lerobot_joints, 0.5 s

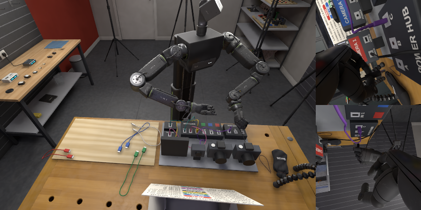R joints 38 73 -66 120 22 12 -94, 495 -167 216, 83 45 32, -17 76 -63, 8, tips 14 25 91, 15 54 92, 5 36 62, -9 33 55, -18 33 50. L joints 65 23 -97 98 -8 -62 22, 590 9 108, 80 38 -47, -43 90 -1, 1, tips 14 -27 91, 16 -45 92, 5 -38 52, -9 -36 47, -18 -35 43. Torso joints 847. Base. Camera 992 -723 925, -68 28 -68, 41 91 -4
{"right_j1.pos": 37.8, "right_j2.pos": 73.5, "right_j3.pos": -66.3, "right_j4.pos": 119.9, "right_j5.pos": 21.7, "right_j6.pos": 12.3, "right_j7.pos": -93.6, "right_grip.pos": 10, "right_thumb_x.pos": 14.4, "right_thumb_y.pos": 24.9, "right_thumb_z.pos": 90.6, "right_index_x.pos": 14.7, "right_index_y.pos": 54.2, "right_index_z.pos": 91.9, "right_middle_x.pos": 5.4, "right_middle_y.pos": 36.3, "right_middle_z.pos": 62.4, "right_ring_x.pos": -8.5, "right_ring_y.pos": 33.4, "right_ring_z.pos": 55.3, "right_little_x.pos": -18.0, "right_little_y.pos": 32.9, "right_little_z.pos": 50.3, "left_j1.pos": 64.8, "left_j2.pos": 23.4, "left_j3.pos": -97.2, "left_j4.pos": 98.5, "left_j5.pos": -8.2, "left_j6.pos": -62.0, "left_j7.pos": 21.6, "left_grip.pos": 2, "left_thumb_x.pos": 14.1, "left_thumb_y.pos": -27.4, "left_thumb_z.pos": 90.6, "left_index_x.pos": 16.0, "left_index_y.pos": -44.7, "left_index_z.pos": 92.3, "left_middle_x.pos": 5.2, "left_middle_y.pos": -38.0, "left_middle_z.pos": 52.2, "left_ring_x.pos": -8.8, "left_ring_y.pos": -35.7, "left_ring_z.pos": 47.1, "left_little_x.pos": -18.3, "left_little_y.pos": -35.3, "left_little_z.pos": 43.0, "t1.pos": 846.6, "forward.pos": 0.0, "left.pos": 0.0, "turn_left.pos": 0.0}

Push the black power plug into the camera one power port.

{"right_j1.pos": 37.0, "right_j2.pos": 73.4, "right_j3.pos": -65.8, "right_j4.pos": 119.7, "right_j5.pos": 22.0, "right_j6.pos": 12.9, "right_j7.pos": -94.0, "right_grip.pos": 10, "right_thumb_x.pos": 14.3, "right_thumb_y.pos": 24.9, "right_thumb_z.pos": 90.6, "right_index_x.pos": 14.7, "right_index_y.pos": 54.0, "right_index_z.pos": 91.9, "right_middle_x.pos": 5.3, "right_middle_y.pos": 36.4, "right_middle_z.pos": 62.6, "right_ring_x.pos": -8.6, "right_ring_y.pos": 33.3, "right_ring_z.pos": 55.2, "right_little_x.pos": -17.6, "right_little_y.pos": 33.0, "right_little_z.pos": 50.0, "left_j1.pos": 63.0, "left_j2.pos": 22.6, "left_j3.pos": -97.5, "left_j4.pos": 96.6, "left_j5.pos": -10.4, "left_j6.pos": -61.0, "left_j7.pos": 22.6, "left_grip.pos": 1, "left_thumb_x.pos": 15.1, "left_thumb_y.pos": -34.4, "left_thumb_z.pos": 87.6, "left_index_x.pos": 17.0, "left_index_y.pos": -38.7, "left_index_z.pos": 88.3, "left_middle_x.pos": 5.2, "left_middle_y.pos": -37.5, "left_middle_z.pos": 52.5, "left_ring_x.pos": -8.5, "left_ring_y.pos": -35.5, "left_ring_z.pos": 47.1, "left_little_x.pos": -18.0, "left_little_y.pos": -35.3, "left_little_z.pos": 43.2, "t1.pos": 846.6, "forward.pos": 0.1, "left.pos": 0.0, "turn_left.pos": 0.0}
